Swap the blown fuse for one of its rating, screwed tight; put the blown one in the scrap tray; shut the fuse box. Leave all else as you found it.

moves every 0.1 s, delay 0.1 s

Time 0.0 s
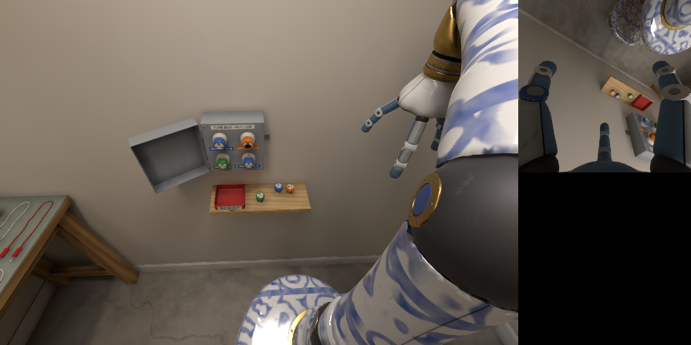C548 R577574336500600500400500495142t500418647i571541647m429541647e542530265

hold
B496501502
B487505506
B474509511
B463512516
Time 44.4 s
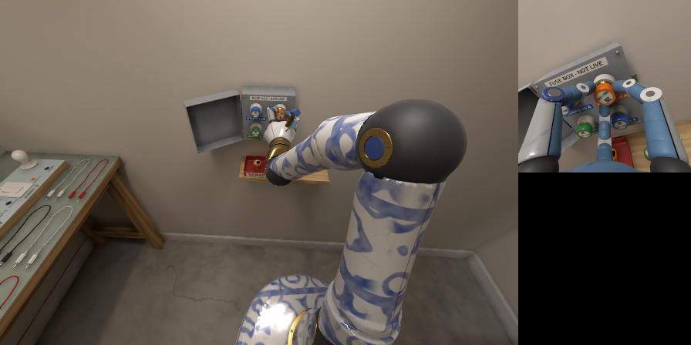C548 R520598403507500600569572495031t500476645i521511647m480511645e542537293

R501500500498500465500t500497500i503501499m499501499
R500500500497500455500t500499500
R500499499497500451500i501500500m500501499
R500500500497500450500i502501500m499501500
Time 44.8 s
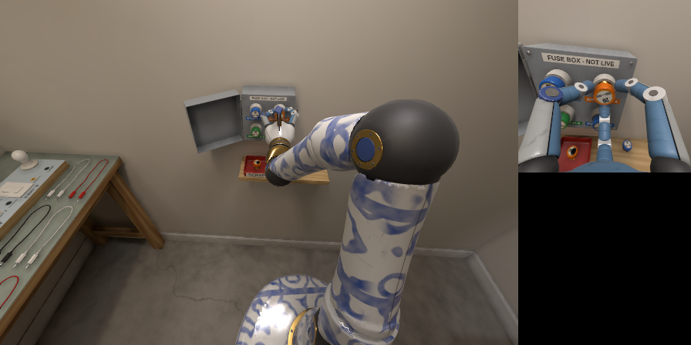C548 R520598403507500600599514494035t500475645i523512646m479512644e540537292

R500500500496500450500t500499500i502502500m498501501
R500500500496501451500
R501499500497500450500t500498501m498501501
R500500500497500450500t500498501m498501501
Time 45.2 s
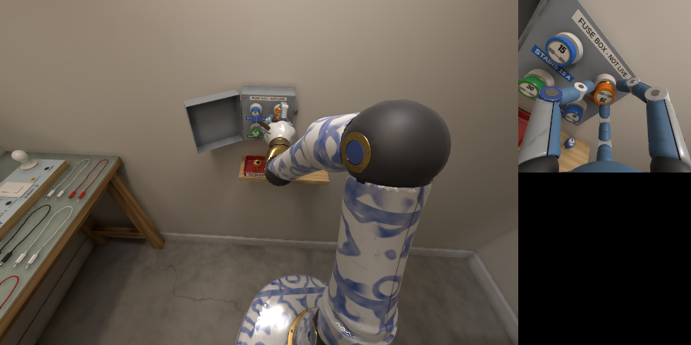C548 R521598404507500600587451494038t500473646i525514646m477513645e537536292

R500500500497500450500t500498501m498501501
R500500500497500450500
R500500500497500450500
R500500500496500450500
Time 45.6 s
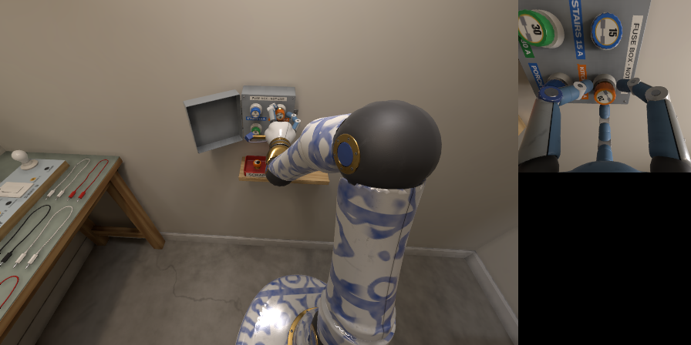C548 R520598404507500600520402498041t500472646i525514646m476514646e534536291

R500499500496501450500
R500499499497501450500
R500500500497500450500
R500500500497500450500
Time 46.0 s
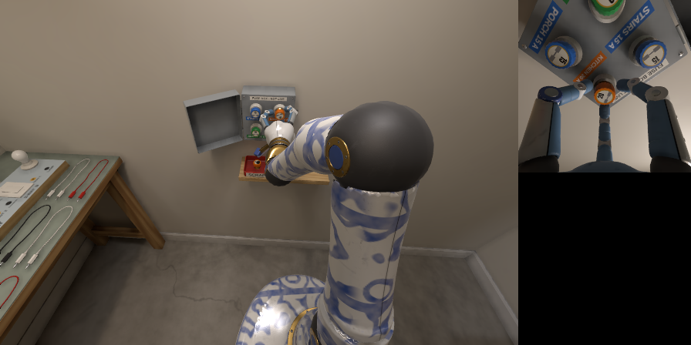C548 R521598403507500600456410503041t500472646i525514646m476514646e532536290

R500500500497500450500
R500500500497500452500t500502500i498499500m502499500
R500500500497500461500t500505500i493497500m504498500
R500500500498500472500i492496500
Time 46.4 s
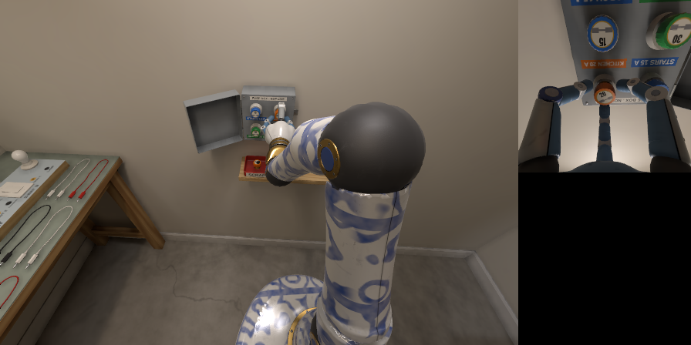C548 R520598403507500600409459506037t500474646i523513646m477513646e530536290

Rt500505500i496498500m504498500
R500500500500501498500t500505500i496498500m504498500
R501500500500501504500t500500501i501500500m504498500
R500500500500500507500t500504498i494496497m506496497
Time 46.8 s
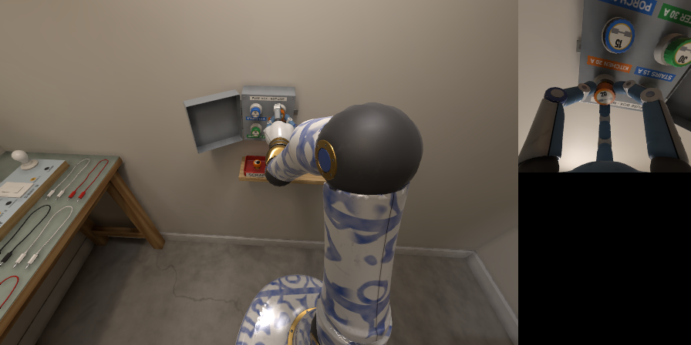C548 R521598403507500600406467507030t500477647i520512647m481512647e530536290

R500500500501500515500t500514493i482489490m516490491
R501500500502500525500t500515492i480489489m517489490
R501500500502500538500t500515493m517489490
R500500500503500549500t500516492i478488487m520487488
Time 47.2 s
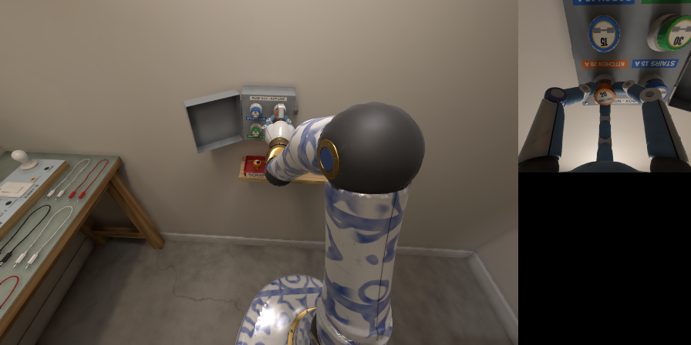C548 R520598404507500600423436505026t500479646i518511646m482511646e531536290

R500499499504500554500t500519490i475486484m523485485e509500503
R500500499504500555500t500520490i474485483m524484484
R501500499504500556500m525484484
R501499499504499555500i473485483
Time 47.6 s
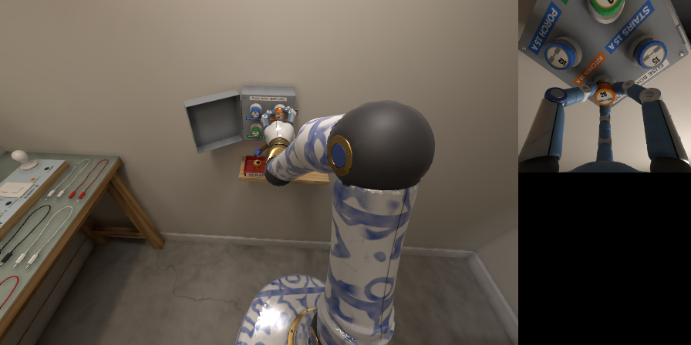C548 R521598404507500600505400499026t500479646i518510646m482511646e534536291

R501499499504499554500
R500500499503500555500
R500500499503500555500
R500500499504500555500
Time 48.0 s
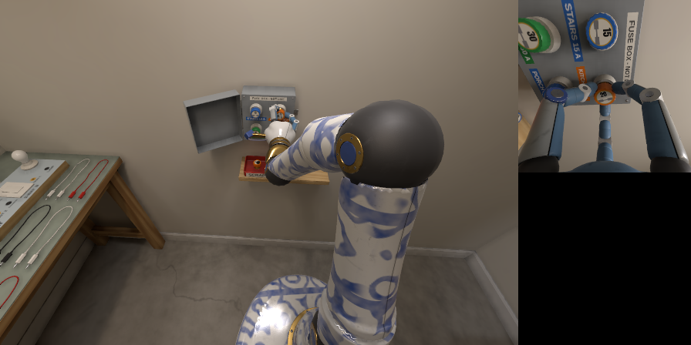C548 R520598404507500600577436495026t500479646i518510646m482511646e536536292

R501500499504500554500
R501500499504500555500
R501500499504500555500i474486484m524484485
R500500499503500555500
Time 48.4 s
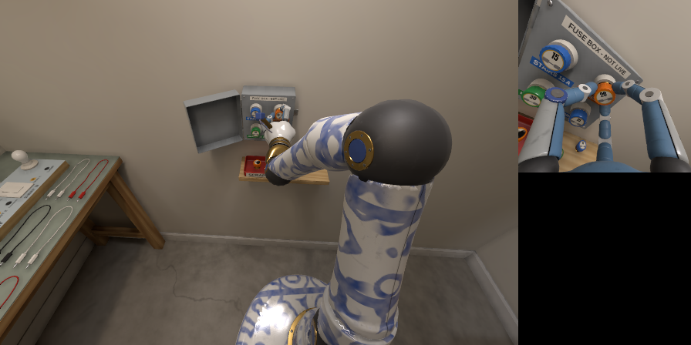C548 R521598404507500600600503493026t500479646i518510646m482511646e539537293

R500500499503500554500
R500500499504500553500
R500500499503500544500
R500500499502500531500
